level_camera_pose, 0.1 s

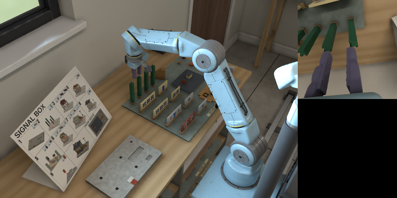R -65 875 1106, 0 100 0, -60 0 -80, 24. Base. Camera 1062, 0 68 73, 100 0 0
R484719526500600500440500420024 B500500500

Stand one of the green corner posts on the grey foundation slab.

R478723525500600500440500420024
